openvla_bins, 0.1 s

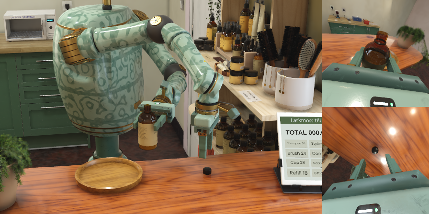R 134 128 1471, 0 94 33, -34 31 -89, 58. L -46 58 1524, -34 45 -83, -94 -11 32, 58. Camera 698, 0 -94 -34

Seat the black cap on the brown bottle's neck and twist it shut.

129 131 128 128 127 127 134 128 128 128 128 128 128 110
